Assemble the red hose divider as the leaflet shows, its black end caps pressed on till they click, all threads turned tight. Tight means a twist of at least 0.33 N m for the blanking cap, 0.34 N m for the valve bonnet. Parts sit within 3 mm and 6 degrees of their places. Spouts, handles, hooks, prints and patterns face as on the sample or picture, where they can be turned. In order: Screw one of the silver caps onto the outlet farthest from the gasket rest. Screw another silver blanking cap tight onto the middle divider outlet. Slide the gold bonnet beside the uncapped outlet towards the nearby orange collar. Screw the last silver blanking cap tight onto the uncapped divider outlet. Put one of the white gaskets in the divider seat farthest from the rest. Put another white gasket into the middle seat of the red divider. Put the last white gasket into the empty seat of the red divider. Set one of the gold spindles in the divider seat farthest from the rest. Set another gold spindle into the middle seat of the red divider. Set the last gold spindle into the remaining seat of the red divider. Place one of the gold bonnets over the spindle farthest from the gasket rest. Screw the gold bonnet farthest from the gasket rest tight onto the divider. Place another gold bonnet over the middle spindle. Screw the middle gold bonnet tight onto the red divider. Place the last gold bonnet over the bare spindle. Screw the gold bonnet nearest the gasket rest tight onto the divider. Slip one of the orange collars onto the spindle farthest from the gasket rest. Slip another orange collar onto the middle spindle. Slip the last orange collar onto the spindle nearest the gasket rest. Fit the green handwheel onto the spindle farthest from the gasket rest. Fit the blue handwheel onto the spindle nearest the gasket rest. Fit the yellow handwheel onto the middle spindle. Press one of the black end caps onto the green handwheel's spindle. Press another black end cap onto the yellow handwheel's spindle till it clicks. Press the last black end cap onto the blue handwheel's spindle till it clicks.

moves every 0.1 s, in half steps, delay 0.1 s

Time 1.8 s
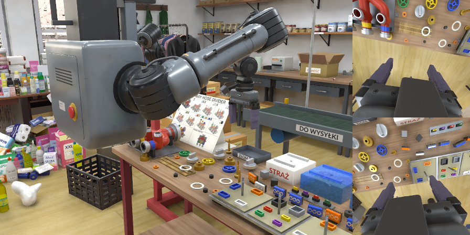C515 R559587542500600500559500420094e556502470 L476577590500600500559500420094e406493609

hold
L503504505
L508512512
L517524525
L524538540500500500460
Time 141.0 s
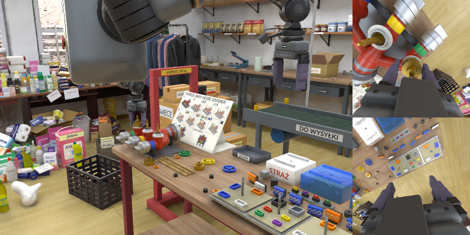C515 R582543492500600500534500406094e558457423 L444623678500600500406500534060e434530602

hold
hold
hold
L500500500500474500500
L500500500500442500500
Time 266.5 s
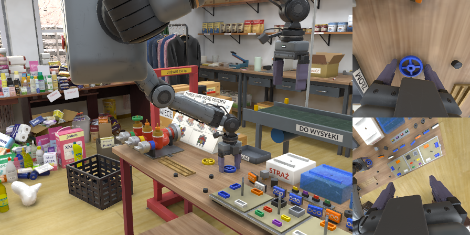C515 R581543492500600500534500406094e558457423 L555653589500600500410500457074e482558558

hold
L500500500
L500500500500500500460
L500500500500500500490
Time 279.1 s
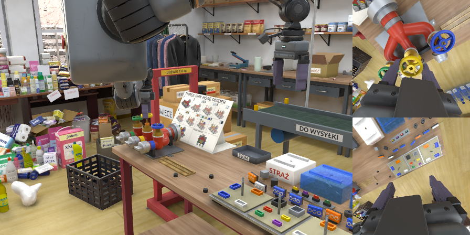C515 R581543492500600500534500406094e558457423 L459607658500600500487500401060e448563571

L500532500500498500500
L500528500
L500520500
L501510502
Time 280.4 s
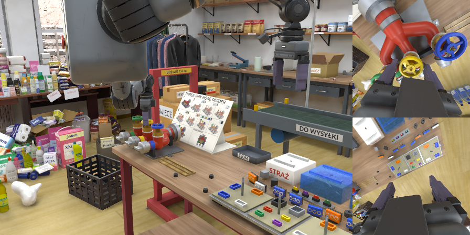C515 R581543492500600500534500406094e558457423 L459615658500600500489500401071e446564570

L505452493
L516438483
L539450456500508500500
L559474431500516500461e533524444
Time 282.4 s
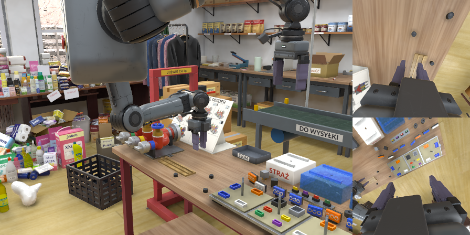C515 R581543492500600500534500406094e558457424 L523626582500600500419500441032e453575530

L541568453499514498500
L522570476
L507554492
L502532499
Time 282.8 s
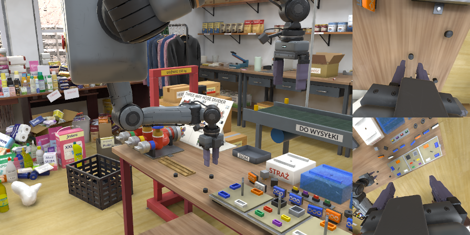C515 R581543492500600500534500406094e558457424 L533640571499600500413500450032e453574537

L501514502
hold
hold
L500500500
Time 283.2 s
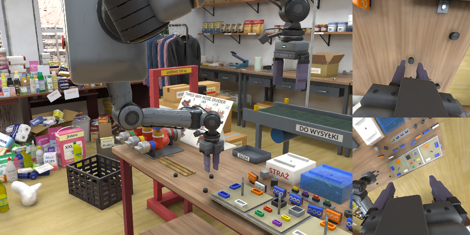C515 R581543492500600500534500406094e558457423 L533644571500600500413500450032e452574539

hold
L500506500
L500512500
L500520500
L500530500
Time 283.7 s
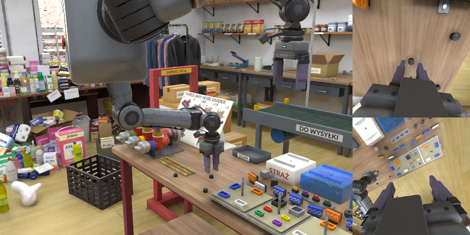C515 R581543492500600500534500406094e558457423 L533646571500600500413500450032e452574540

L500530500
L501522502
L500514500
hold
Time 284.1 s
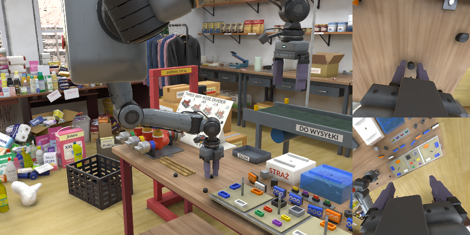C515 R581543492500600500534500406094e558457423 L533652571500600500413500450032e453573542

hold
L500500500500500500468
hold
hold
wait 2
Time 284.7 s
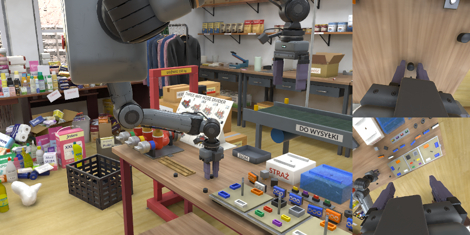C515 R581543492500600500534500406094e558457423 L533652571500600500413500450032e453573543

hold
hold
hold
L500488500
L500472500
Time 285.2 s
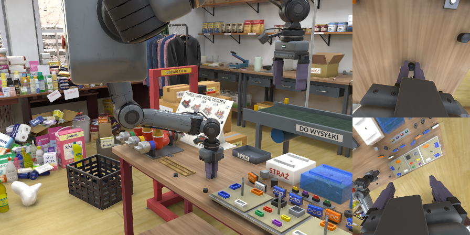C515 R581543492500600500534500406094e558457423 L533652571500600500413500450017e453573543

L500446500
L501422502
L494404510500496500500
L482398522499490503500
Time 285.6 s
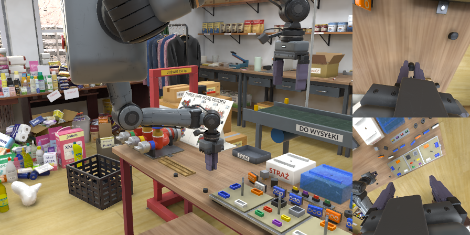C515 R581543492500600500534500406094e558457423 L533641571501600500413501450017e453574538

L459414547499482503500
L442436568501476502500
L427456583501474502500
L425470588500472500500
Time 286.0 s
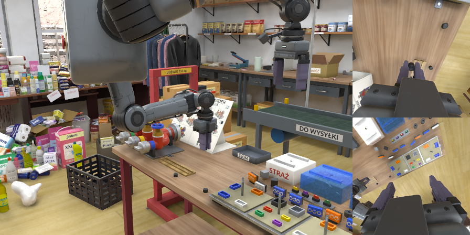C515 R582543492500600500534500406094e558457423 L525622581500600500420500439017e456574528

L426476590500472500500
L425476593501474502500
L425474593501474502500
L426474590501474502500
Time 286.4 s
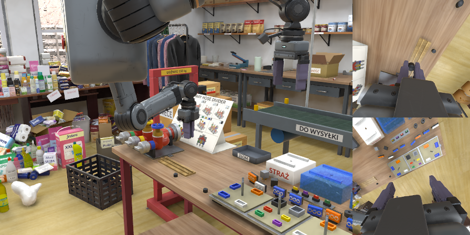C515 R581543492500600500534500406094e558457423 L508615601500600500435500424017e457574531

L425476588501474502500
L426476590500474500500
L426476590502472499500
L426476590503472501500
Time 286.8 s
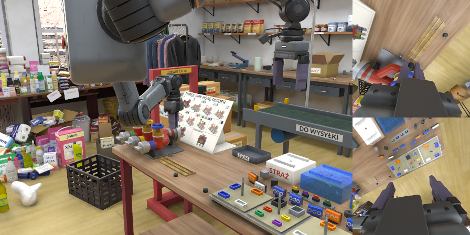C515 R581543492500600500534500406094e558457423 L491610621500600499451499413017e459572541

L425476588501474502500
L426474590500474500500
L426474590500474500500
L426474590501474502500
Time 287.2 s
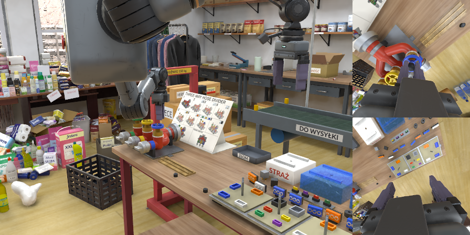C515 R581543492500600500534500406094e558457423 L475604641500600499471500404017e456569556

L426476590501474502500
L425476588502474499500
L423476589502476499500
L427484587501482502500
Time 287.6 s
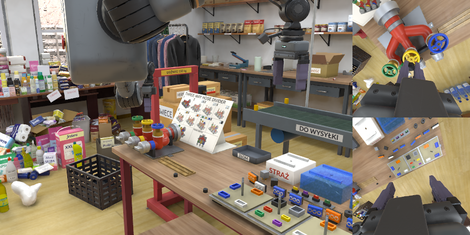C515 R581543492500600500534500406094e558457423 L458599661500600499491499400017e449561574

L440506574501490502500
L455528553
L476536528
L493530508
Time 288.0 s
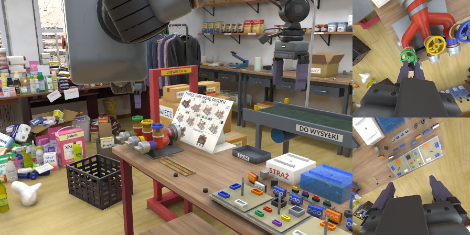C515 R581543492500600500534500406094e558457423 L444600677500600499500499400017e441550588

L502520499
hold
hold
hold
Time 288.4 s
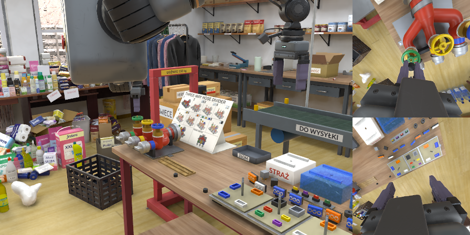C515 R581543492500600500534500406094e558457423 L444604678500600500500500400017e439549589

L500508500
L500516500
L500522500
L502526499
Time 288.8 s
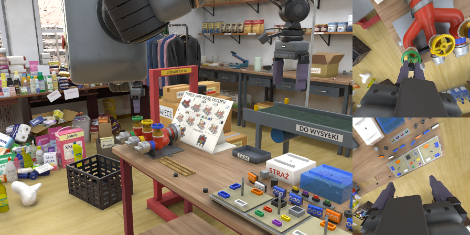C515 R581543492500600500534500406094e558457423 L444606678500600499500499400017e439549589

L500522500
L500516500
hold
hold
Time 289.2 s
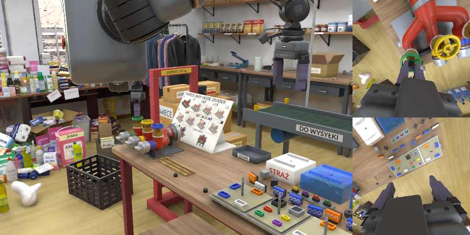C515 R581543492500600500534500406094e558457423 L444611678500600500500500400017e438549589

hold
L500508500
L500518500
L500522500
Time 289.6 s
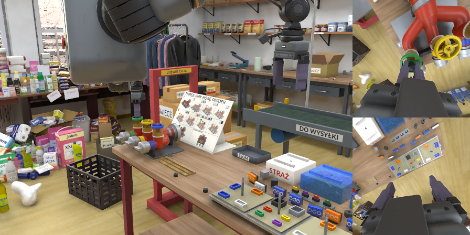C515 R581543492500600500534500406094e558457423 L444611678500600500500500400017e438549589

L501528497
L501530497
hold
hold
L501516497
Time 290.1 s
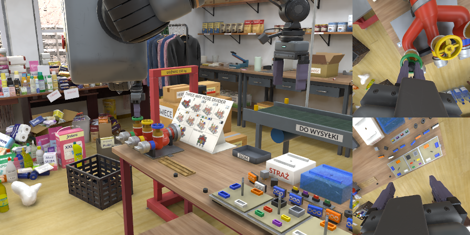C515 R582543492500600500534500406094e558457423 L444611679500600499500499400017e438548590

L501504497502500499511
L501500497
hold
L500500500
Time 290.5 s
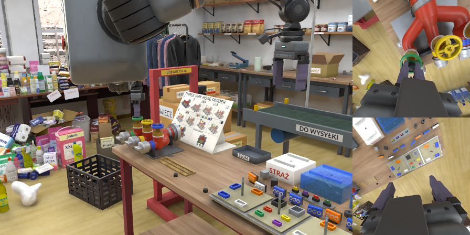C515 R581543492500600500534500406094e558458424 L444611678500600500500500400017e438549589

hold
hold
L500496500
L500486500
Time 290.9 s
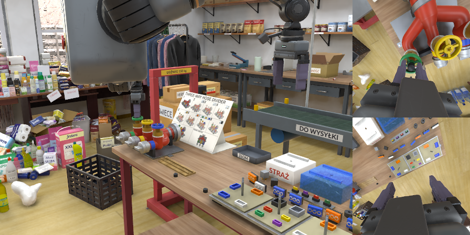C515 R581543492500600500534500406094e558457423 L444611678500600500500500400028e438549589

L500472500
L503446496
L509426487
L524436455
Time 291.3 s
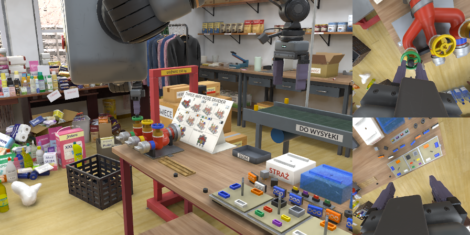C515 R581543492500600500534500406094e558457423 L444604678500600500500500400028e439550589

L541460420500500500504
L550498397
L553524394498500501500
L553534394
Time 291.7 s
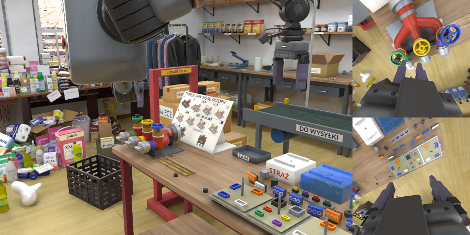C515 R582543492500600500533500406094e558457424 L452595663500600501500501400028e448560575

L553536391498498501500
L553538391498492501500
L554536393497486499500
L553536394499484498500
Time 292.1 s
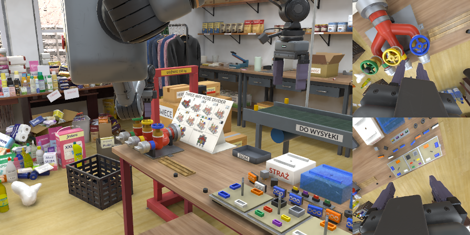C515 R581543492500600500534500406094e558457424 L463603639499600500503500400032e453571553

L553536394500484500500
L553536394498484501500
L552534397497484499500
L552534397499484498500
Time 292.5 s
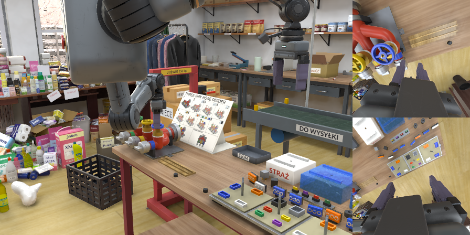C515 R581543492500600500534500406094e558457424 L475610615499600500515500401032e450575531

L553534396500484500500
L553536396500484500500
L551540399499484498500
L544560412499484498500
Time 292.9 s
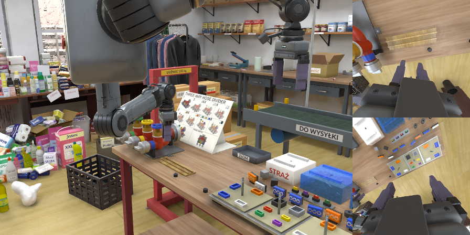C515 R581543492500600500534500406094e558457424 L487618592499600501528501404032e440575516

L535582431500484500500
L520590459500488500500
L508586485499492498500
L502564499499496498500
